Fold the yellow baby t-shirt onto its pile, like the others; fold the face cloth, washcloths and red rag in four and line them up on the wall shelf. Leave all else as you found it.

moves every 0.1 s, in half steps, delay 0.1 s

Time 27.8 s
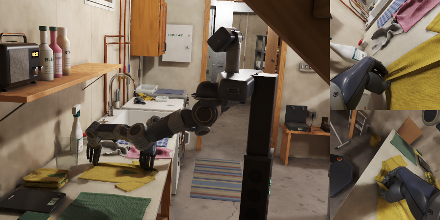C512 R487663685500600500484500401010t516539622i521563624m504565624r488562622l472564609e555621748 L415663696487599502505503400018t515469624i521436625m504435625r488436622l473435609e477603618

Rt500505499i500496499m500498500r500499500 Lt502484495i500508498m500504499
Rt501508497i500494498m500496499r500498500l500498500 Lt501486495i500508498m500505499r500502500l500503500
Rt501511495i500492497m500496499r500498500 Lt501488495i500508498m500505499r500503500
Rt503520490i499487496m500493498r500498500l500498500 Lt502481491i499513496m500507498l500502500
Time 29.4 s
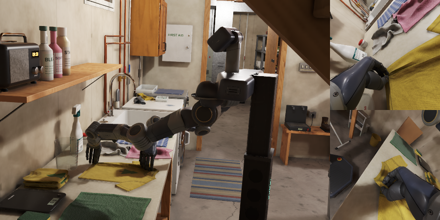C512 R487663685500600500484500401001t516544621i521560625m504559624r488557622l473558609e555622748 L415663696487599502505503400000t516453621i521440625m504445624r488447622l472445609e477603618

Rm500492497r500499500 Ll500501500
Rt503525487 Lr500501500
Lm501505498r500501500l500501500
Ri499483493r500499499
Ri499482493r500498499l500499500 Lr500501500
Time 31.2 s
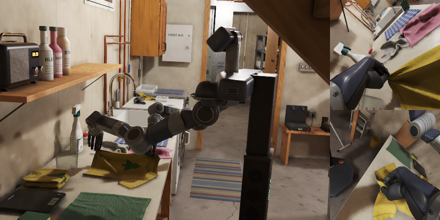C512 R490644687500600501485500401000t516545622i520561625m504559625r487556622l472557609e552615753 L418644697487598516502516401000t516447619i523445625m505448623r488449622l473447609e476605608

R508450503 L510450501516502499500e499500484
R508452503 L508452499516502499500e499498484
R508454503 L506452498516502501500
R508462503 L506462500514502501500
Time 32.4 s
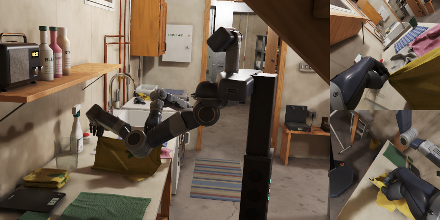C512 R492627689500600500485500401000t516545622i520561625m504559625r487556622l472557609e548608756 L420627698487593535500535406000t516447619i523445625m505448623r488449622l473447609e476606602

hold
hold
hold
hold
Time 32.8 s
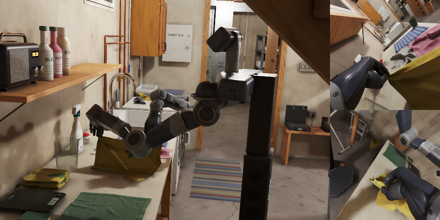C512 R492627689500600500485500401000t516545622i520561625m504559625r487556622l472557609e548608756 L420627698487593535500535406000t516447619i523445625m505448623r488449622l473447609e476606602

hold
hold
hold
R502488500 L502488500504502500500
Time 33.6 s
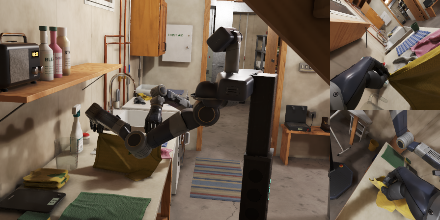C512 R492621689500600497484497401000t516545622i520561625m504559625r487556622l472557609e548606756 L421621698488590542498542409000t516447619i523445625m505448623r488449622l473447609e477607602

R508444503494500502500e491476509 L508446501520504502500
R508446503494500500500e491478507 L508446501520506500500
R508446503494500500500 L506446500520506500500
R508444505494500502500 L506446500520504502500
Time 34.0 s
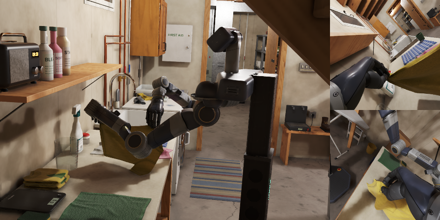C512 R494610690499600494484494402000t516545622i520561625m504559625r487556622l472557609e546601759 L422610699489584554495553416000t516447619i523445625m505448623r488449622l473447609e477607601

R508444505494500502500 L508448501520504502500
R508444505494500500500 L508446501518504501500
R506448502494500500500 L508448501518504499500e496492504
R506458502494500502500 L506456500516504499500
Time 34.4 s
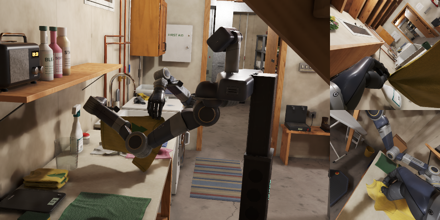C512 R495596691498599488484488402000t516545622i520561625m504559625r487556622l472557609e544596760 L423597700491574567492566425000t516447619i523445625m505448623r488449622l473447609e477607602

R506470500 L504470498512504501500
R504482500 L504484500
hold
L502498498
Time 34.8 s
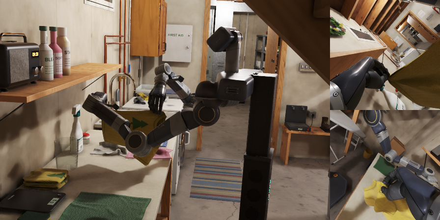C512 R495591691497599486484486402000t516545622i520561625m504559625r487556622l472557609e543593760 L423591701492569572491571430000t516447619i523445625m505449623r488449622l473447609e477607603

hold
hold
hold
hold
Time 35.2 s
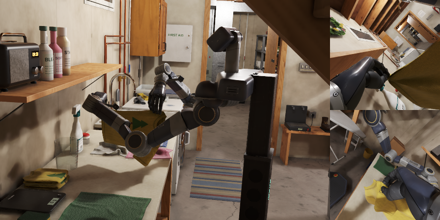C512 R495591691498599486484486402000t516545622i520561625m504559625r487556622l472557609e543593760 L423591700492569572491571430000t516447619i523445625m505449623r488449622l473447609e476607603

hold
hold
hold
hold
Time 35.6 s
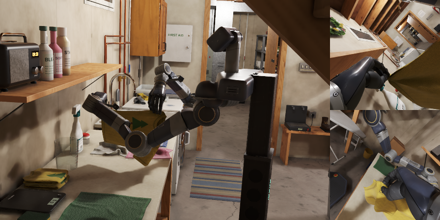C512 R495591691498599486484486402000t516545622i520561625m504559625r487556622l472557609e543593760 L423591700492569572491571430000t516447619i523445625m505449623r488449622l473447609e476607603

hold
hold
hold
hold
R501504488 L501504488
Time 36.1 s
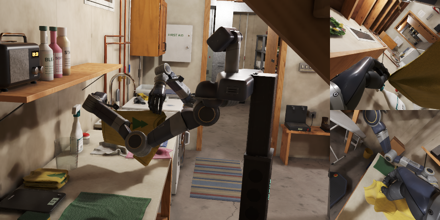C512 R495591691498599486484486402000t516545622i520561625m504559625r487556622l472557609e543593760 L423591700492569572491571430000t516447619i523445625m505449623r488449622l473447609e476607603

R498510476502500498500e488496495 L500508478
R497518464506500498500e483494493 L497514464500498500500
R495522456506500498500e477494486 L496520454
R496526452506500500500 L496526452
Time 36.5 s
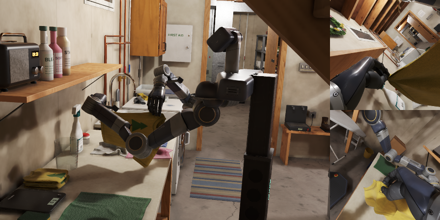C512 R495593687498599488484488402000t516545622i520561625m504559625r487556622l472557609e541593759 L423593696492569572491571430000t516447619i523445625m505449623r488449622l473447609e477609600

R496528454508500501500 L497528456
R495534458508502499500 L497534460498500500500
R495536461508500499500 L495536461
R497538462508500499500 L495536463496500500500
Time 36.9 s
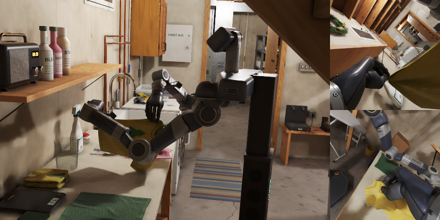C512 R493600677499600494483494402000t516545622i520561625m504559625r487556622l472557609e536592755 L421600686491569571491571430000t516447619i523445625m505449623r488449622l473447609e480613595

R497536462508500501500 L497536462
R497536462508500501500 L497536462496500502500
R497536462508500501500 L497536462
R497538462508500499500e478498478 L497536464496500500500e507506483
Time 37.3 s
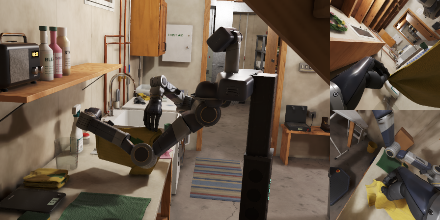C512 R491608669500600500484500401000t516545622i520561625m504559625r487556622l472557609e531593751 L420608678491571570491569428000t516447619i523445625m505449623r488449622l473447609e483616592

R497538462508500499500e478496478 L497538464e507504483
R497536462508500499500 L497536464496500500500
R497536462508500501500 L497536464496498500500
R497538462508500501500 L497538464496500500500
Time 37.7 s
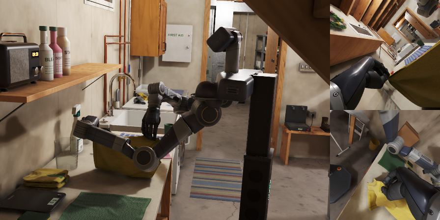C512 R490617661502600507484507402000t516545622i520561625m504559625r487556622l472557609e526593745 L418617670491573568492568427000t516447619i523445625m505449623r488449622l473447609e485618589

R497538462508502499500 L497536464496500500500
R497536462508500499500 L497534464
R497536464508500501500r500499500 L497536464498500502500
R495538463508500501500 L497536464496500502500
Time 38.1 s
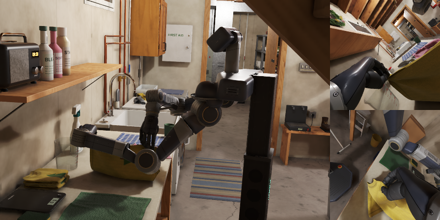C512 R489625653503599513484513402000t516545622i520561625m504559624r487556622l472557609e520594738 L417625662491574566492566425000t516447619i523445625m505449623r488449622l473447609e487619586

R497538462508500499500 L497536464
R497536462508500499500e481498462 L497536464496500500500
R497536464508500501500t504526486e483500463 L497536464
R497536464506500500500e485502463 L497536464496500500500
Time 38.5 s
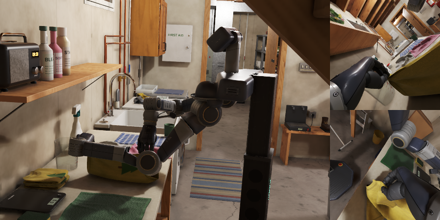C512 R487634644504598520484520403000t516545622i520561625m504558624r487555622l472557609e516594730 L415634654491576565492564424000t516447619i523445625m505449623r488449622l473447609e488620585

R497538464506500498500 L497536466496498500500
R497536462508500501500i500481493 L497534464494498500500
R497536460508500501500l500499500 L499534462494500500500
R497534460508500501500r500499500 L497532462494500502500
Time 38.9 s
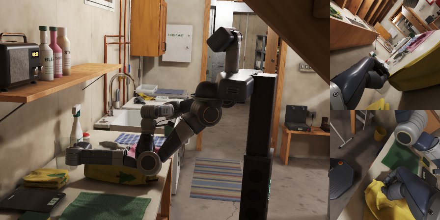C512 R486642636504597525484526405000t516545622i520561625m504558624r487555622l472557609e512595720 L414642645490578562493562422000t516447619i523445625m505449623r488449622l473447609e489620583

R497532460508500499500m500491497 L497532462494500502500
R497532460506500498500 L497530462492498499500
R497532458506500500500i500480492 L497530462492498499500
R497532458508500501500t504527485r500498500 L497530462492500501500
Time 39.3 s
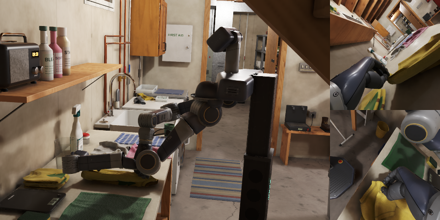C512 R485650627506595531485532406000t516544622i519560625m504558625r487555622l472556609e510595708 L412650636490580559493558419000t516447619i523445625m505449623r488449622l473447609e488618581

R499532460508500501500e496494444 L499530462494500502500
R499526468 L498524470494500500500
R500516478502500500500m501492496 L500516478
R501508490 L503506492
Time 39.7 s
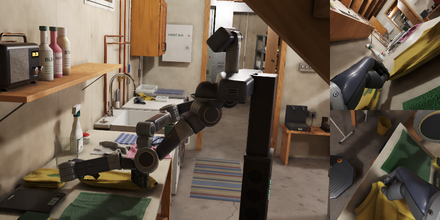C512 R483657619506593536485536408000t515544622i518560625m504557625r487554622l472556609e509595697 L411656628490583555493555417000t516447619i523445625m505449623r488449622l473447609e486615580

hold
L504498502
R504498502
hold
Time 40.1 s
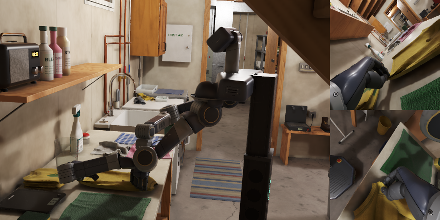C512 R483658617506593537485537408000t515544622i518560625m504557625r487554622l472556609e510595695 L411658627490583555493554416000t516447619i523445625m505449623r488449622l473447609e485614580

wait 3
R504498502 L504496504
hold
L504498502
hold
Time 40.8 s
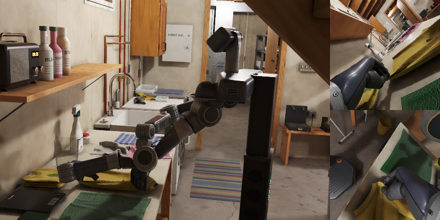C512 R483658617506593536485537408000t515544622i518560625m504557625r487554622l472556609e509595695 L411658627490583554493554416000t516447619i523445625m505449623r488449622l473447609e485614580

hold
hold
R502502498502500500500 L504502498
R500506496 L504506494
R500508494 L502506494
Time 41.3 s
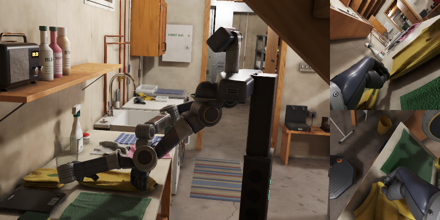C512 R483658617506593537485537409000t515544622i518560625m504557625r487554622l472556609e510595695 L411658627490583554493554416000t516447619i523445625m505449623r488449622l473447609e485614580

R500506494t504527486 L502506494t503482490
Rt503517492i502487496m500497498r500504500l500503500 Lt502492496i497510496m500499500r500495500l499495500
R504500500t501497500i503499499m500505500r500511500l500507500 Lt500513503i499497499m499490502r500489500l499489501
R504500502t500482502i502508500m500511500r500516500l500511500 Lt500526505i498488500m499486502r500486500l499485500
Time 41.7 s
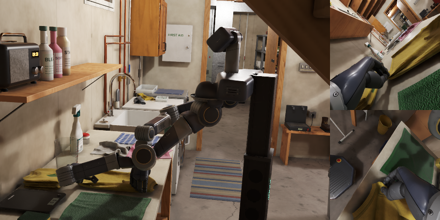C512 R483659616506593537485538409000t516544622i520560625m504558625r487556622l472557609e510596693 L411660625490583555493554416000t516447619i523444625m505448623r488447622l472445609e484613581

Rt499479502i501510500m500511500r500511499 Lt500530505i499487500m500484502l501490500
Rt499482502r500506499l500509500 Lt500521503m500489501r500491500l501493499
Rt500493500m500503500l500506500 Lt499508501m500495501l500495500
Rt500499500 Ll500496500
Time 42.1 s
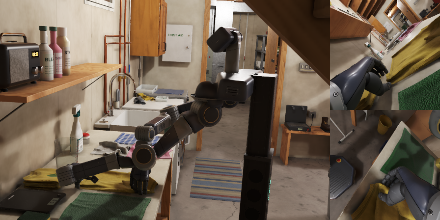C512 R483660616506593537485538409031t515524624i521569625m504570625r487569621l472569609e510596693 L411660625490583554493554416030t515476624i521431625m504431625r488433622l473432609e484613581

Rm500499500 Lt500499500
hold
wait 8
R502484498498500500500 L504482498496498500500
R502468496494500502500 L506466496492498501500e514508475
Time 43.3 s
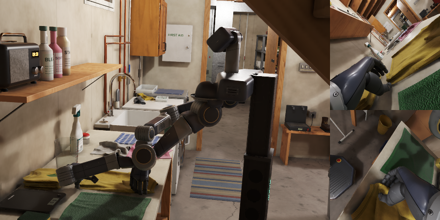C512 R483659616506593537485538409030t515524624i521570625m504569625r487570621l472572609e510596693 L411659625490583554493554416030t515476624i521431625m504431625r488430622l473429609e484613581

R502450498490500503500 L508450495488498501500
R503444508486500503500 L508444499486498499500
R505452533486500501500 L509450511484498499500
R508464557486500501500e504504579 L512462523484496499500
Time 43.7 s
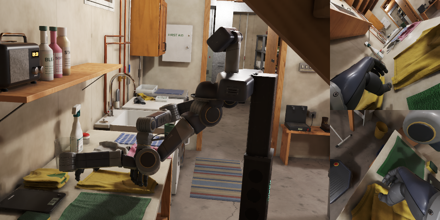C512 R483650616504595531484531406030t515524624i521570625m504569625r487570621l472572609e509594698 L411651624489587547495547412030t515476624i521430625m504431625r488430622l473429609e488615575

R507470569486500501500 L514468527482494501500
R509472569486500501500 L516468527482496501500
R509470567486500501500 L514468525482496499500
R509470567486500503500 L512468525482496499500
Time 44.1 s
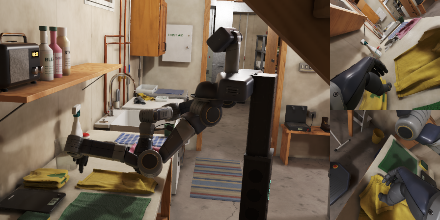C512 R484643630503598518484519403030t515524624i521570625m504569625r487570621l472572609e512596716 L414643629488594533498533406030t515476624i521430625m504431625r488430622l473429609e490616573

R509472567486500503500e532512573 L514468527482496501500
R509472567486500501500e537510569 L514470527484496501500
R509472567486500501500e541512563 L514470527484494499500
R507472565488500501500 L514470527482496499500
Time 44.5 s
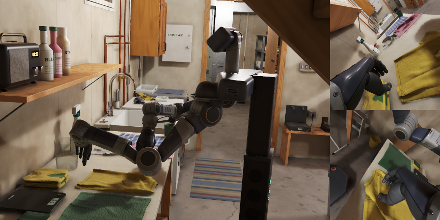C512 R486637642501600509484509402030t515524624i521570625m504569625r487570621l472572609e519599732 L416637634487597521501522402030t515476624i521430625m504431625r488430622l473429609e488614572

R506476553490500501500 L512476521486496501500
R505484539492498501500 L509482515490498501500
R504492520 L506490506
L504496502498500500500
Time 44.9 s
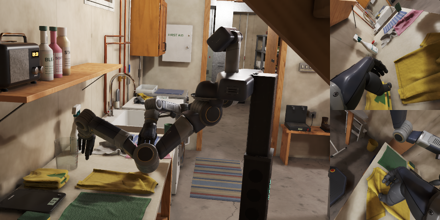C512 R487632654500600500484500401030t515524624i521570625m504569625r487570621l472572609e528602742 L418632638487599510504511401030t515476624i521430625m504431625r488430622l473429609e486611573

hold
hold
R500506506500498500500t500497500i500502500m500503500r500503500l500503500 L503504512t500503500i500497500m500497500r500497500l500497500
R493512511500494500500 L506512529498502498500
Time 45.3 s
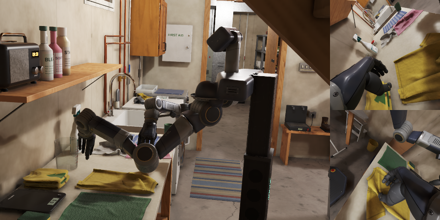C512 R486632654500600500485500401030t515524624i521570625m504569625r487570621l472572609e528602743 L418632638487599510504510401030t515476624i521430625m504430625r488430622l473428609e486611573

R488520519500490500500i500502500 L507520545496504498500
R484526523500488500500 L506524555496504498500
R482528525500488500500 L507528559494504498500e484496529
R482528525500486500500 L509528559494504500500e484494531
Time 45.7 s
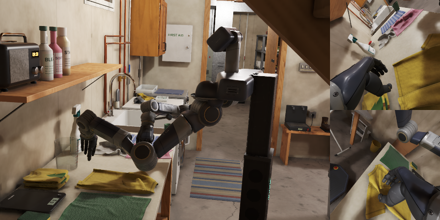C512 R484636658500600500491500400036t515521624i521572625m504572625r487573621l472574609e529604743 L419636646489599508502508400036t515478624i521428625m504428625r488428622l473426609e484611578

R484526523500486500500 L509526559496504500500
R484528523500486500500 L509526559496504498500
R482528523500486500500 L509528559496504498500
R482528525500486500500 L508528557496504500500
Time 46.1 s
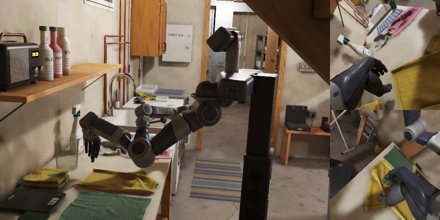C512 R479644664501600500503500400036t515521624i521572625m504572625r487573621l472574609e530606742 L421644660491600504498504400036t515478624i521428625m504428625r488428622l473426609e481610585

R482532523500486500500 L506532553496506500500
R484538519500486502500e493500491 L504536546496506500500
R489548513502488502500 L505546533498506500500
R491554509502492500500 L505554518500506500500
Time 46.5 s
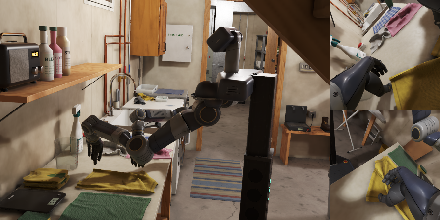C512 R475652668500600500513500401036t515521624i521572625m504572625r487573621l472574609e529606740 L422652671492600501494500400036t515478624i521428625m504428625r488428622l473426609e479610594

R498548504 L504548506
R502536502 L502534502
R502518500 L502516498
hold
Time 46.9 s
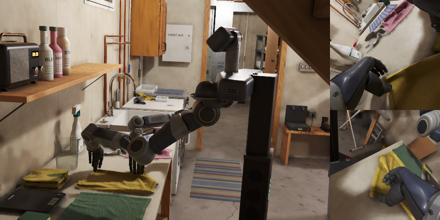C512 R474661669501600501516500401036t515521624i521572625m504572625r487573621l472574609e529609738 L422661673492600501492501400036t515478624i521428625m504428625r488428622l473426609e480612598

L502498500
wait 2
R502502500 L502500500
R502504500 L504502498
R504506500 L504502498
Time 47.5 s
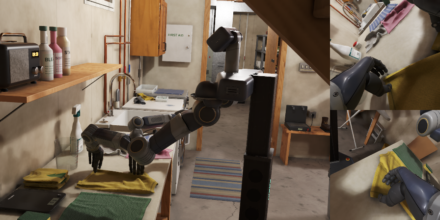C512 R474661669500600501516501401036t515521624i521572625m504572625r487573621l472574609e529610737 L422661673492600501492501400036t515478624i521428625m504428625r488428622l473426609e480612598

R504506500 L502502500
R502506500
R502506500 L502500500
R502506500 L502502500
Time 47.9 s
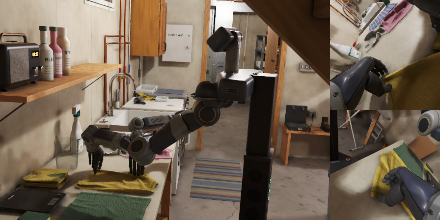C512 R474663669500600500516500401036t515521624i521572625m504572625r487573621l472574609e529610737 L422662673492600501492501400036t515478624i521428625m504428625r488428622l473426609e480612598

hold
Rm500501501 L502502500
Rr500497500l500497500 Lt500498500i500502500m500502500r500502500l500502500
Rt501508499i500497500m500499500r500495500l500495500 L502502500t500495499i500501500r500505500l500505500
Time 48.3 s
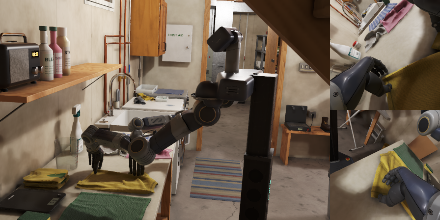C512 R474663669500600500516500401036t515521624i521572625m504572625r487573621l472574609e529610737 L422663673492600501492501400036t515478624i521428625m504428625r488428622l473426609e480612598

Rt501515497i499493499m500497499 Lt500498500i500502500r500502500l500501500
R502508500t502520496i499490498m500496499r500497500 L502502500t500496499m500501499r500504500l500504500
Rt501518495i499490498m500494499r500497500l500497500 Lt500499501i500502501m500503500r500501500l500501500
Rt501512496i500492498m500495499r500497500l500497500 L502502500t501495500i500502500m500502500r500503500l500504500
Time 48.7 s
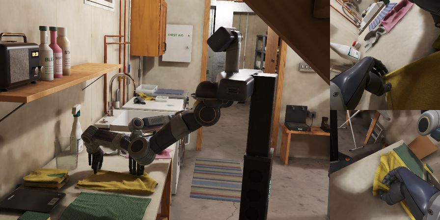C512 R474663669500600500516500401019t516534622i521566624m504569624r487568621l472570609e529611737 L422663673492600501492501400031t515476624i521429625m504430625r488431622l472429609e480613598

R502504504t500504499i500495499m500496500r500496500l500496500 Lt501485497i499507498m500505499r500503500
Rt499496502i500499500m500499501r500496500l500496500 L502504500t502478493i499512497m500507498r500504500l500504500
R502504502t499493503i500501501 Lt501486496i500507499m500505499r500504500l500503500
R502506502t499492503r500497500l501497500 Lt500498500i500502500r500503500l500504500
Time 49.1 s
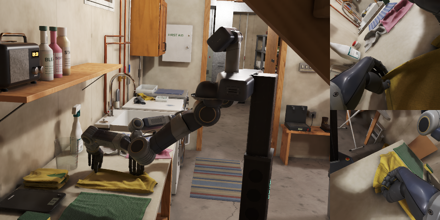C512 R474663669500600500516500401004t516543620i520560623m504563623r487563621l472565609e529611737 L421664673492600501492500400012t516463622i521437624m504435624r488435622l472433609e480613599

Rt500493503i500502502 L502500500t499506503i500498501r500503500l500503500
R502504502t500494502 L502502498t499507503r500503500l500503500
Ri501503501m500501501l500499500 Lt500506502i500497501m500500501l500502500
Rr500499500l500498500 L502504500t500506502r500502500l500502500
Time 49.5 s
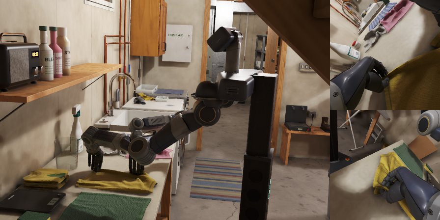C512 R474663669500600500516500401011t516536623i520560624m504564624r487560621l473563609e529611737 L422664673492600501492501400008t515461622i521439624m504437624r488439622l472437609e480613599

Rt499497501 Lt500506502
Li500497501r500501500
Rt499496501i500502501 Lt500506502
R502508502i500503501m500501501r500501500l500502500 Lr500499500l500499500
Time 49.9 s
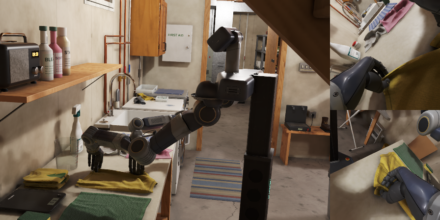C512 R474663669500600500516500401013t515534623i521561624m504564624r487560621l473561609e529611737 L422663673492600502492501400011t515463623i521438624m504437625r488441622l472439609e480613599

Ri500502501m500499501r500504500l500505500 Li500499501r500497500l500497500
R502506502t500500501m500501501r500501500l500501500 Lt500506502r500495500l500495500
Rt501505499i500499500m500500501
Rt501508498i500498500m500499500r500498500 Lt500507501m500499500
Rt501509497i500497499m500498499r500498500l500498500 Lt500504501i501501500m500502500r500502500l500502500
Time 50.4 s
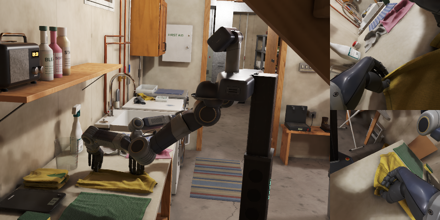C512 R474663669500600500516500401013t515534623i521561624m504564625r487561621l473563609e529611737 L422663673492600502492501400013t515465623i521437625m504437625r488437622l472435609e480613599

Rt501511496i500495498m500497499 Lt500499500i500501500m500501500r500506500l500506500
Rt500508498 Lt501492498i500504499m500502499r500505500
Rr500499500 Lt502486496i500507498m500503499
Rt500504499 Lt501488496
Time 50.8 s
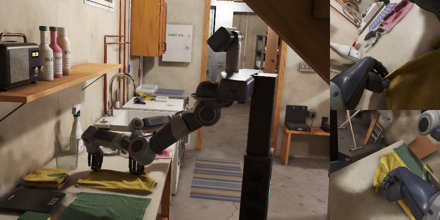C512 R474663669500600500516500401001t516544620i521559623m504561624r487560621l472561609e529611737 L422663673492600502492501400012t515465623i521438625m504438625r488440622l472438610e480613599

R502506502t500503499i499496500m500499500r500499500l500499500 L502504498t501494498i500504499r500501500
Rt501506498i499495499m500498500r500499500 Lt500494498i500505499m500502500l501501500
Rt502516493i499489497m500495499 L502504496t502484493i499511496m500505498r500502500
Rt503522488i499486495m500493498r500498500l500499500 Lt503478488i499515494m501507497l500501500
Rt503522488i500485495l500498500 L502506498t503477488r500502500l500502500
